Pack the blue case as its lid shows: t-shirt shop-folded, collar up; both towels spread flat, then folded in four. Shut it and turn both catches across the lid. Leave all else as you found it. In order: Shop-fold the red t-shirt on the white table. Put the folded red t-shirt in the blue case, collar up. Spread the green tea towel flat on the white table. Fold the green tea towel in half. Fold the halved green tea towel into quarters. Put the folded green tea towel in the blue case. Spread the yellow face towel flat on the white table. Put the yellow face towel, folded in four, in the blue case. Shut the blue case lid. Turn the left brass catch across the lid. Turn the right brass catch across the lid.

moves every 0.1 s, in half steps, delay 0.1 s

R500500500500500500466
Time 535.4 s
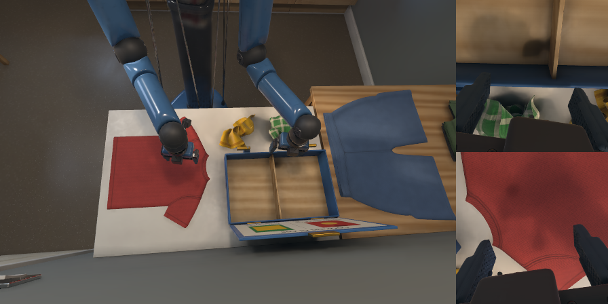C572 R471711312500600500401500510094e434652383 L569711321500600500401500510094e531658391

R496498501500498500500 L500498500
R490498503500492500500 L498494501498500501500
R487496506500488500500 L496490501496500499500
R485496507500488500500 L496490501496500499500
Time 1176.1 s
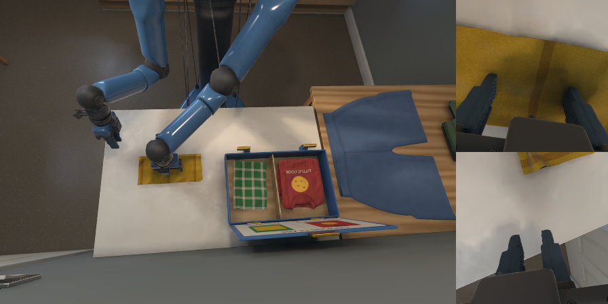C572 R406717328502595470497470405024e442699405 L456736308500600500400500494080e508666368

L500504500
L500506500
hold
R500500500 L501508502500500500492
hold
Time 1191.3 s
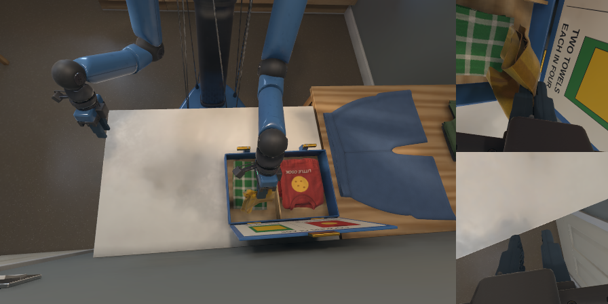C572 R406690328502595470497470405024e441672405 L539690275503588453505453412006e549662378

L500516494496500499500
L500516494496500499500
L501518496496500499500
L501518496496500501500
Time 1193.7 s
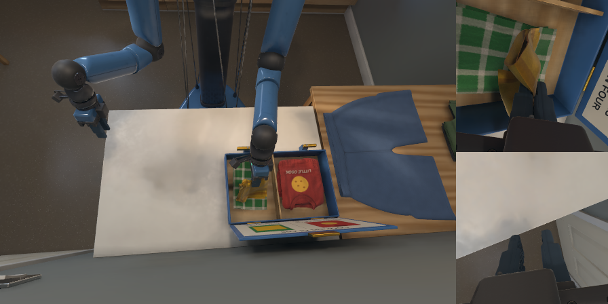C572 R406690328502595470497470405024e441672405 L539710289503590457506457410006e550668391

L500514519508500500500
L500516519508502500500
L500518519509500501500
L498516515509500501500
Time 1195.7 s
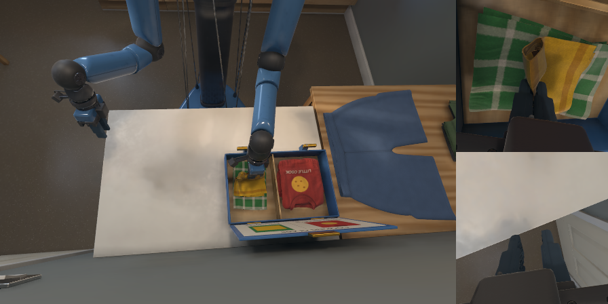C572 R406690328502595470497470405024e441672405 L538724300501597475506475403006e551669393

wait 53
L500500500500500500518
hold
hold
hold
hold
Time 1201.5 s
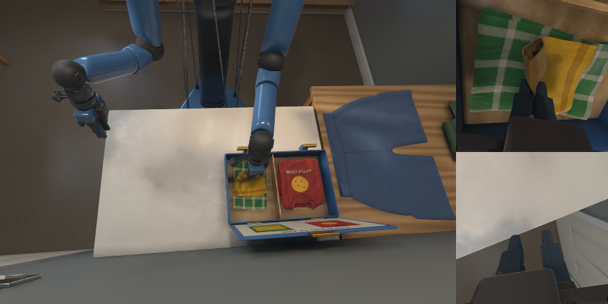C572 R406690328502595470497470405024e441672405 L538724300501597475506475403011e551669393

hold
hold
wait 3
L501500502502500499500
L499500504506500500500
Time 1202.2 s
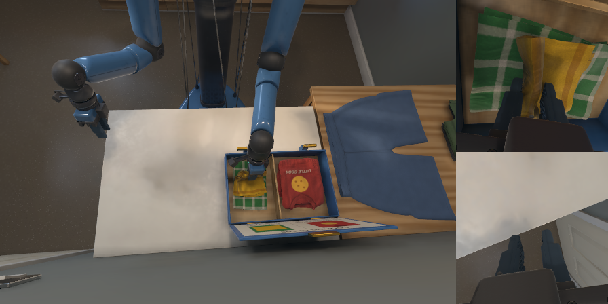C572 R406690328502595470497470405024e441672405 L538724300501597476506476403024e551669393

L500500508508500500500
L500500513511500501500
L500500519513500500500
L499498523513500500500
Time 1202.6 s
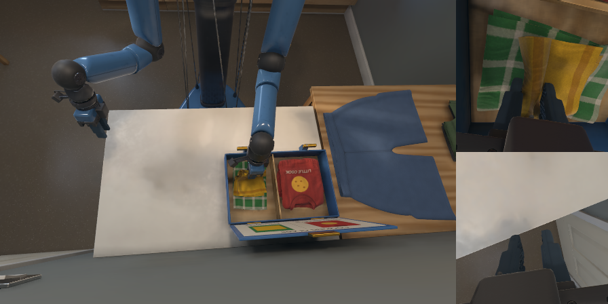C572 R406690328502595470497470405024e441672405 L538725302501598482506482402024e550668391

L498496528513500500500
L498492528513500500500
L499486523511500501500
L498474515507500502500
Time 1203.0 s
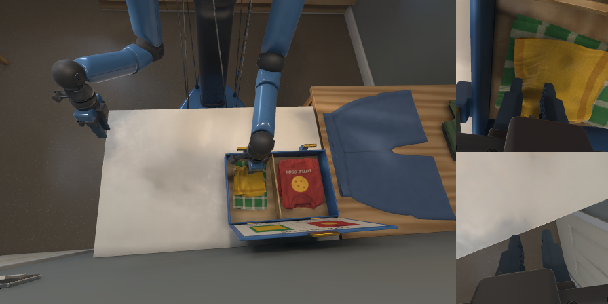C572 R406690328502595470497470405024e441672405 L538723308501600492506492401024e550668391

L499466509
L501464502498500501500
L501466496496500499500
L500466487493500498500
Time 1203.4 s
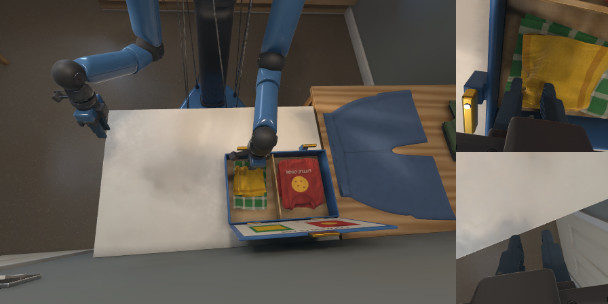C572 R406690328502595470497470405024e441672405 L538716309500600492506492400024e550668392

L499464484491500499500
L499462484492500500500
L499464484492500500500
L499466484491500499500
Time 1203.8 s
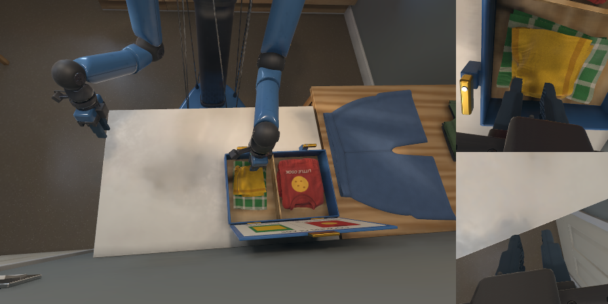C572 R406690328502595470497470405024e441672405 L537708306501599486506486401024e550668391

L498466486491500499500
L496466487494500500500
L496468487494500500500
L496470487494500500500
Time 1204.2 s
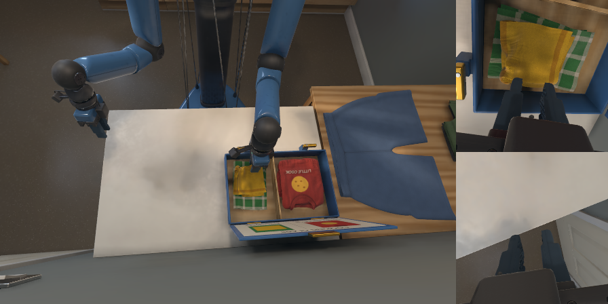C572 R406690328502595470497470405024e441672405 L537701302501598480506480402024e550667389

L496472489494500500500
L495474489494500500500
L495478491494500500500
L495480491496500499500
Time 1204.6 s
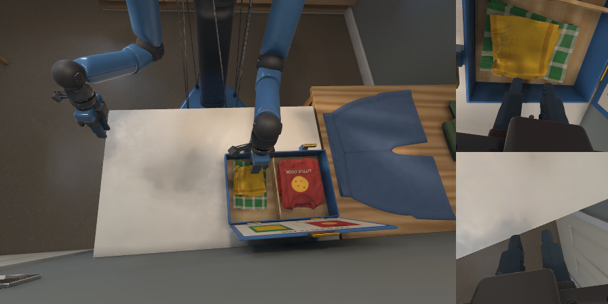C572 R406690328502595470497470405024e441672405 L536695300501597476506476403024e549667387

L495482491496500499500
L496484493
L496488495497500499500
hold
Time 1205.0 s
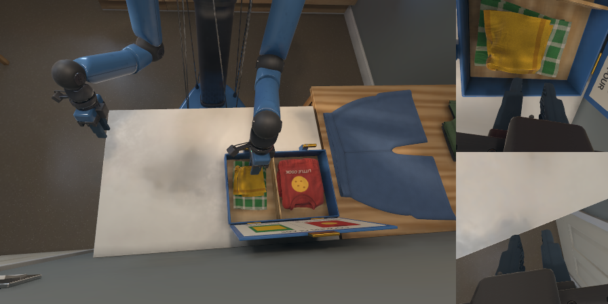C572 R406690328502595470497470405024e441672405 L535691298502596473506473404024e548666386

hold
R503498501500500500540 L502498499498500501540
R508498500500500500540 L504492499497504499540
R514498498498500501540 L506488498497506497540
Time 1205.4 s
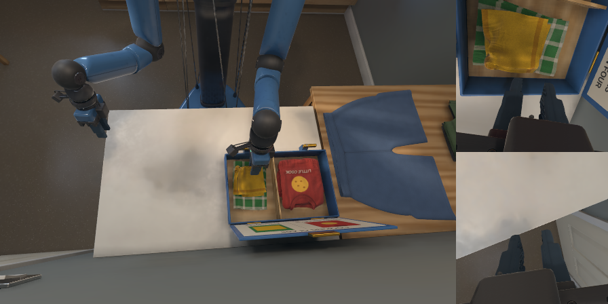C572 R407689328502595470497470405024e441672405 L535691298502596472505472404024e548666386

R520496496498500501540 L506484498495508497540
R522496497500500500535 L506482498494510495540
R526496496500500500500 L508480498494512494540
R528496495 L510478497494512494527
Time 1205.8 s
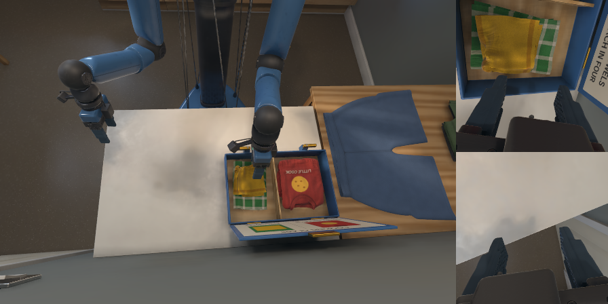C572 R411689327502595470497470405070e443673406 L536687297503595468498468405065e548666386

R532496494 L511478495492514494500
R534496494 L511476495491516492500
R536494493497500499500 L513474494491516492500
R538494494 L513470494489516493500
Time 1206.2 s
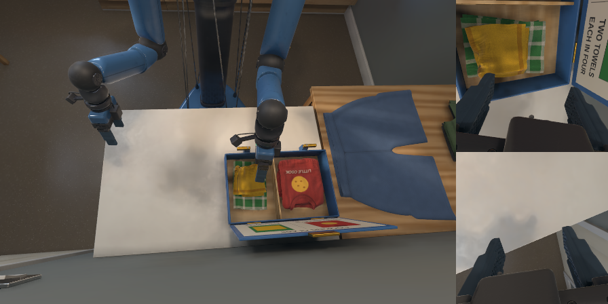C572 R418688326502595469497469405070e444673407 L538682296504592462485463408085e549666387

R542494493 L515468493489518491500
R543494491498500501500 L515468493488520489500
R544496493 L516468491488520489500
R546496492 L516468491488520489500
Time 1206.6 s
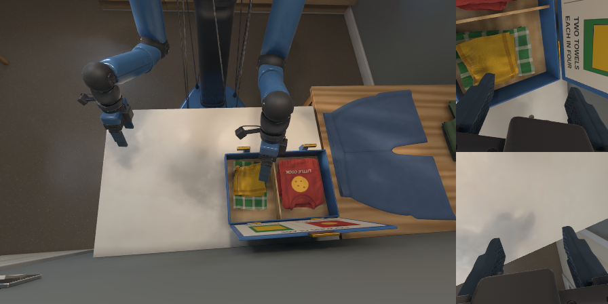C572 R427687324502595468497468405070e445673408 L542675295504588453470457415085e550667388

R548494491 L517466488488522489500
R550494491497500499500 L517466488488522489500
R550494491 L522464489489522485500
R551496490 L522464489490522480500
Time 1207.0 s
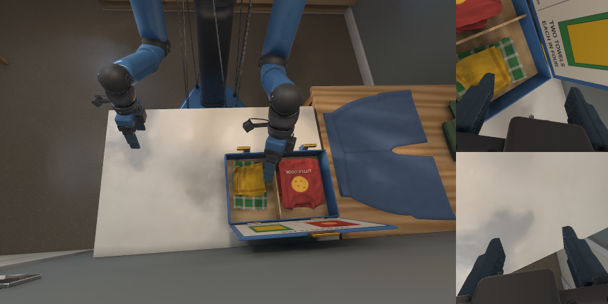C572 R438686322502594467497467406070e447673409 L545668292504584445452453426085e551667388

R551496490 L524466488489522478500
R551494490 L526466488489522478500
R551494490 L527466487489524478500
R551494490498500501500 L527464485489524478500
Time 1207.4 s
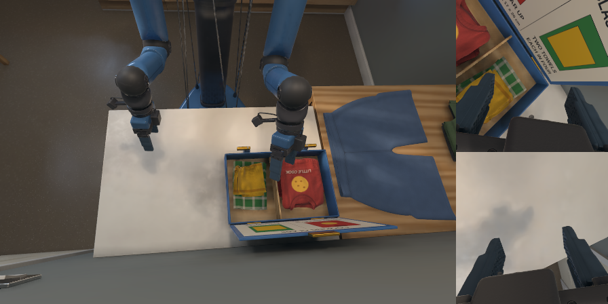C572 R449685320502594467497467406070e448673407 L551660289507578438433457439085e552666386

R552496492 L527464485489522478500
R552496492 L525466486489522478500
R551496490499500498500 L524468484489522478500
R551496490 L524468482490522480500
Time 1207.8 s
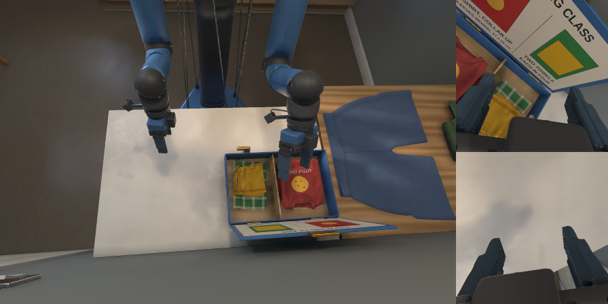C572 R461684318501594466497466406070e449672404 L557653286507571430417465456085e554666385

R550498493 L521470481490522480500
R550498493 L519472481490522480500
R548498493 L516474483490520480500
R549498495 L514474483492516482500
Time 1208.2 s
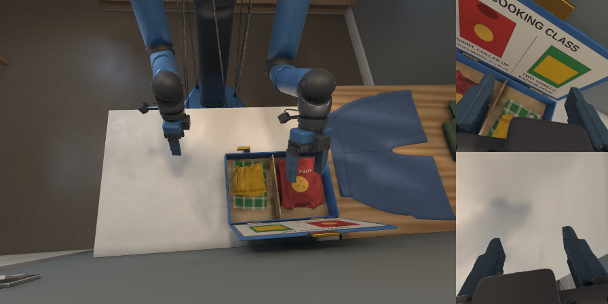C572 R472684316502594466496466406070e452672401 L561646282505564424407476473085e556665383

R547500496 L511476480493512485500
R544500495 L512478477494510487500
R542500495 L512480477495508489500
R542498495 L510482478495508489500
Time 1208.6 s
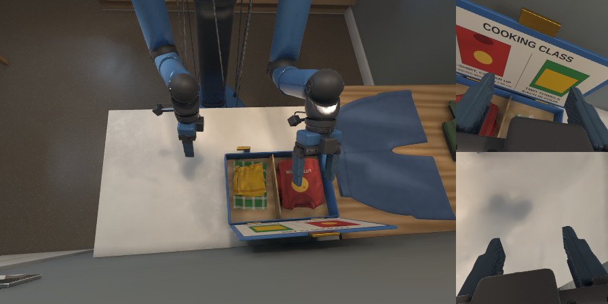C572 R482684315502594466496466406070e455671398 L564641277505560420402486483085e558663380

R541498496 L508484479495508489500
R537500497 L508484479495506491500
R533500498 L507484481495506491500
R531500499 L505486482495506491500
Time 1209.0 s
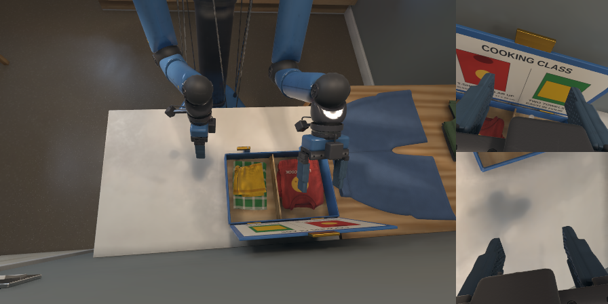C572 R491684314502594466496466406070e458670395 L566638272505556418401493489085e558662377

R529498497 L505488482496504493500
R525498499 L505490484496504495500
R523500499 L504492486496504495500
R518500498498500501500 L503492489498504494500
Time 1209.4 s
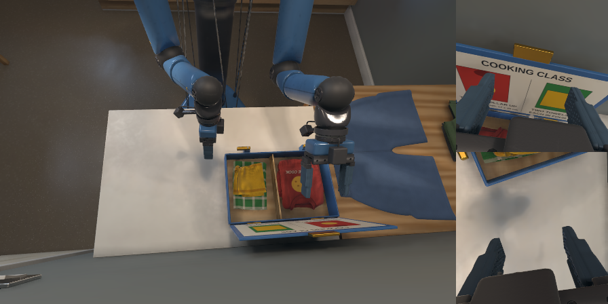C572 R497684314502594466496466406070e461669393 L567635268505554416400498493085e559660374

R510500499 L501496496499502496500
L500498500
hold
hold
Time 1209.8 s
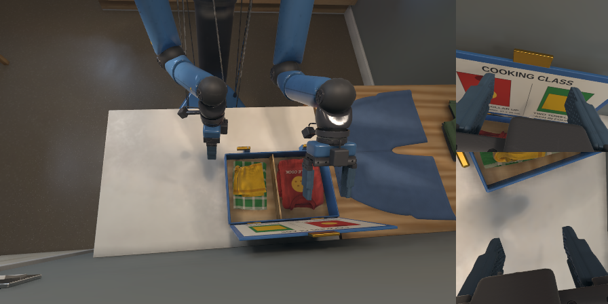C572 R499684313501594465496465406070e462669392 L567635267505553415400500494085e559660373

L500502494
L502506485
L501510477
L502512472
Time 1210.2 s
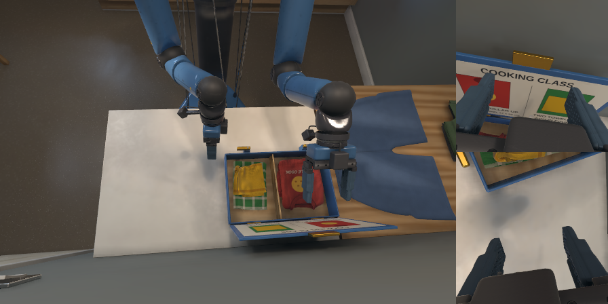C572 R499684313502594465496465406070e462669392 L567636265505553415400500494085e559659373

L501514468
L502516466
L503516463
L503516461
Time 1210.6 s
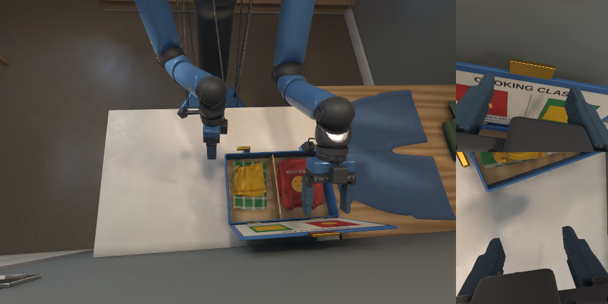C572 R499684313502594465496465406070e462669392 L568639258505553415400500494085e559658370

L503516461
L503516463
L503514468
L502512472
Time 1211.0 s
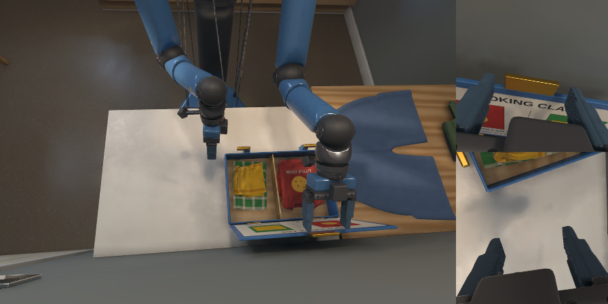C572 R499684313502594465496465406070e462669392 L568643249505553415400500494085e560655366

L501510477
L501508483
hold
hold
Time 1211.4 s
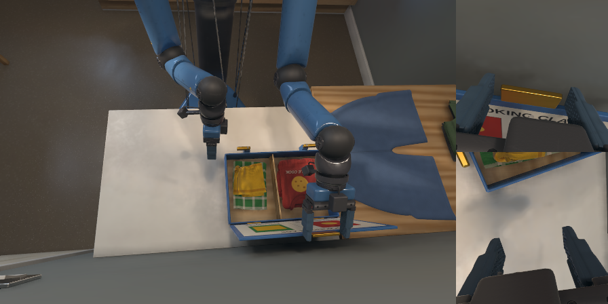C572 R499684313502594465496465406070e462669392 L569645244505553415400500494085e560653364

L500498500
hold
L500498500500500500494
hold
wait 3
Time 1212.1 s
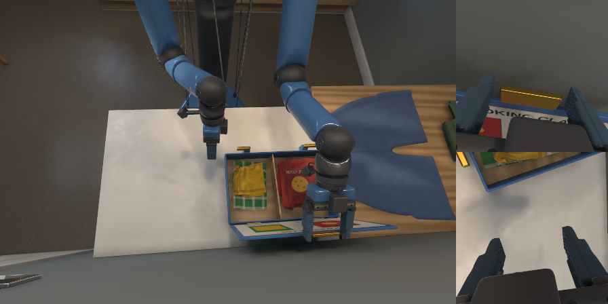C572 R499684313502594465496465406070e462669392 L569645244505553415400500494083e560653364

L501500502500500500494
hold
L500500500500500500494
hold
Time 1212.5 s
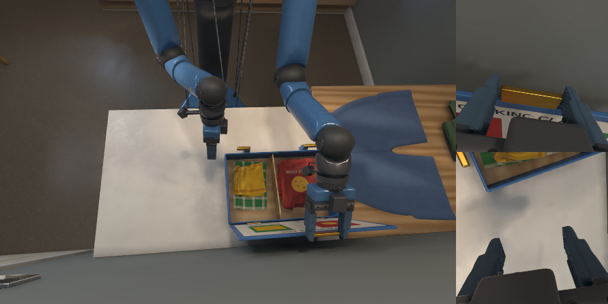C572 R499684313502594465496465406070e462669392 L569645244505553415400500494073e560653364

L500500500500500500494
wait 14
L500498506
L498498515
L498496521
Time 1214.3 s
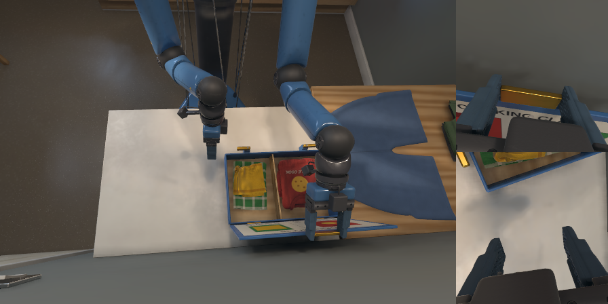C572 R499684313502594465496465406070e462669392 L569645245505553415400500494070e560653364

L498496528502500499500
L499498532
L498498534504500501500
L499500536
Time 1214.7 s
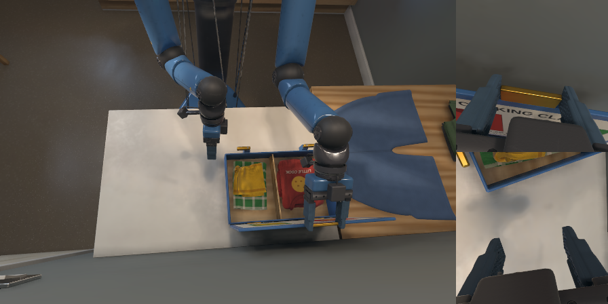C572 R499684313502594465496465406070e462669392 L568644251505553415400500494070e560656367

L497500539
L499502542
L497504545504500501500
L498506547
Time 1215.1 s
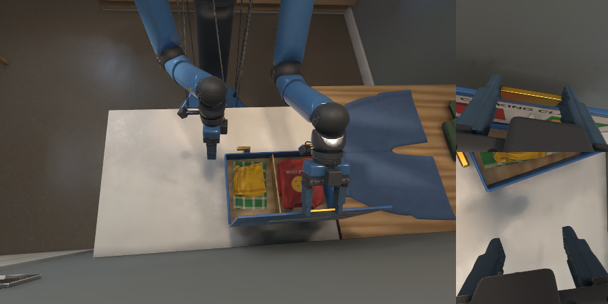C572 R499684313502594465496465406070e462669392 L568645260505554416400500494070e559659373

L497506545504500501500
L497508545
L497510545504500501500
L497512545
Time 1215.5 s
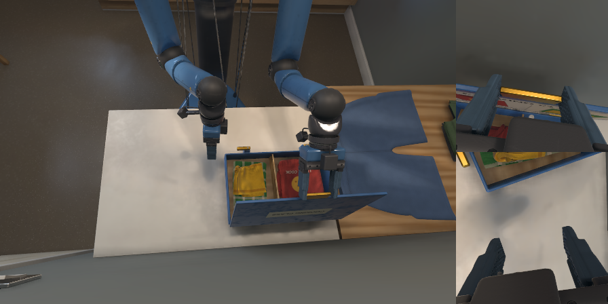C572 R499684313502594465496465406070e462669392 L567646270505556417400500494070e559663379

L499512542504500501500
L498514540
L499514538
L498514534504500501500
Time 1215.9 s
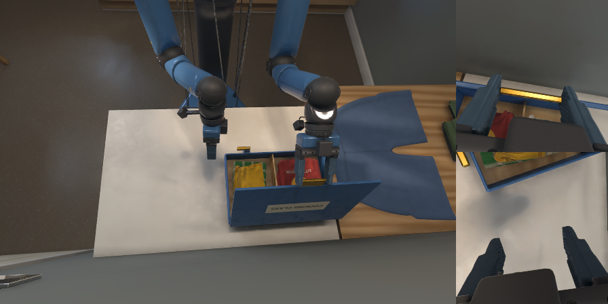C572 R499684313502594465496465406070e462669392 L566649279505557418400500494070e558666387

L499514530
L500512525
L499512523
L500510519502500499500
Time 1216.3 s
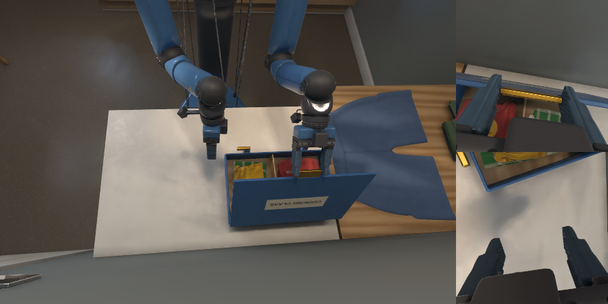C572 R499684313502594465496465406070e462669392 L566652286505558419400500494070e558669393

L500508515
hold
L501502502
hold
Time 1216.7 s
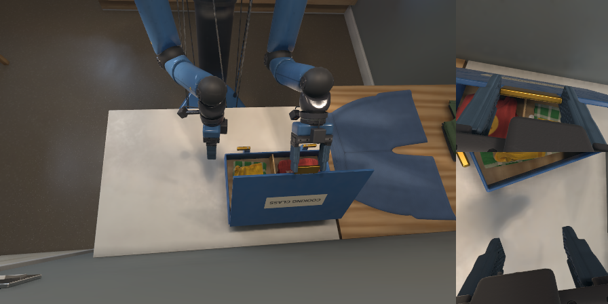C572 R499684313502594465496465406070e462669392 L566653288505558419400500494070e557670397

hold
L502504506502500499500
L500508513
L500512519
L500514521504500501500
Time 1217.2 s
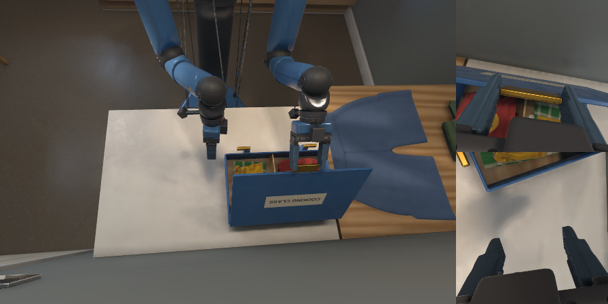C572 R499684313502594465496465406070e462669392 L566654290505559419400500494070e557670398

L499516523
L500518527
L499522530502500499500
L499524532
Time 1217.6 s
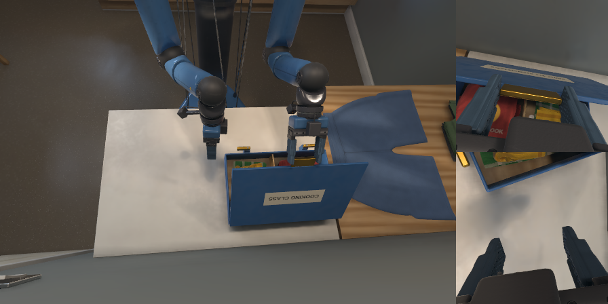C572 R499684313502594465496465406070e462669392 L565658296505560420400500494070e557672404

L499528532504500499500
L499530532
L500532534504500501500
L500536534
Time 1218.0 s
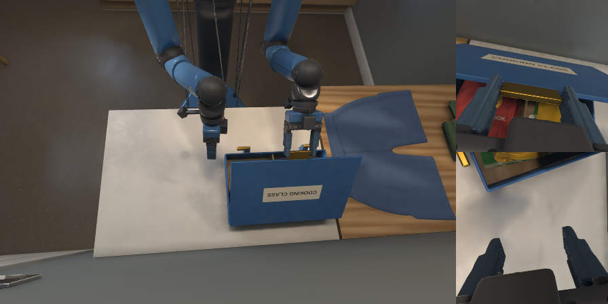C572 R499684313502594465496465406070e462669392 L565664303505561421400500494070e556673414

L500538534502500499500
L500540534504500501500
L499542532
L499544532
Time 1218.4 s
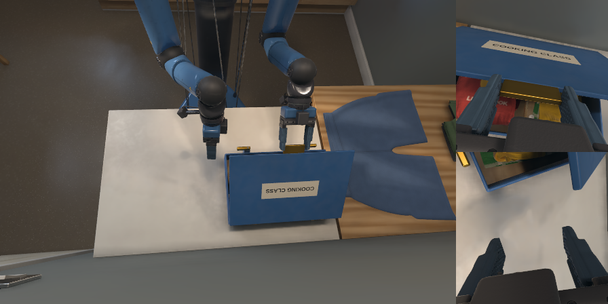C572 R499684313502594465496465406070e462669392 L564672311505563422400500494070e555673425

L499548530502500499500
L500546527504500501500
L500548525
L501548523
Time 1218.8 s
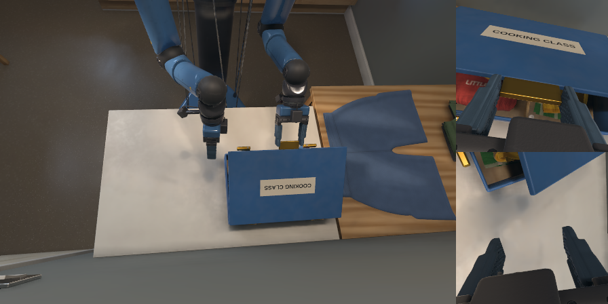C572 R499684314502594465496465406070e462669392 L564682318505564424400500494070e554672436

L500548521504500499500
L501546516504500501500
L500544515
L502542512502500499500
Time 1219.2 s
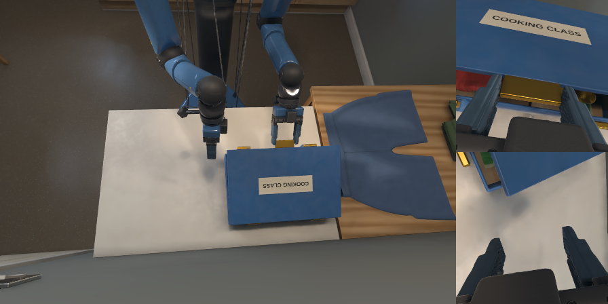C572 R499684314502594465496465406070e462669392 L564692323505566425400500494070e553670443

L501542510
L500538508504500501500
L502534506
L502534506
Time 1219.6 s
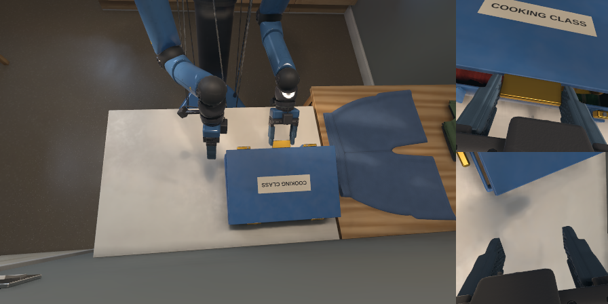C572 R499684314502594465496465406070e462669392 L564701325504567426400500494070e552669447

L501530504
L501526502502500499500
L503520501
L502516499
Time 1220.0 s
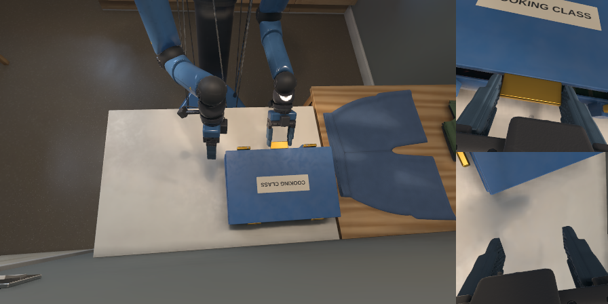C572 R499684313502594465496465406070e462669392 L564707327504568427400500494070e552669449

L502508499502500499500
hold
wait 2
L501500497
L502504499
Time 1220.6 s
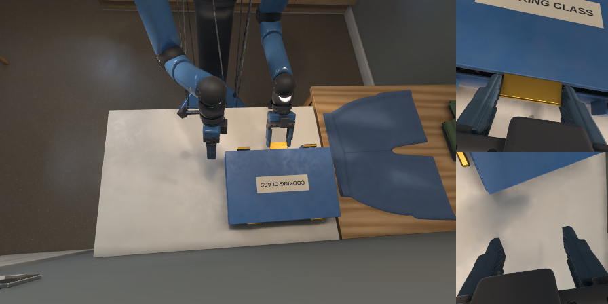C572 R499684313502594465496465406070e462669392 L564709327504568427400500494070e552669449

L502508499
L502510499
L502510499
L502510499
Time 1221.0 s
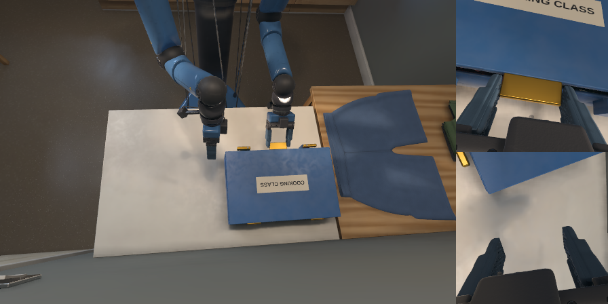C572 R499684313502594465496465406070e462669392 L564711327504568427400500494070e552669449

L502510499502500499500
L502508499
L502508499
L502508499
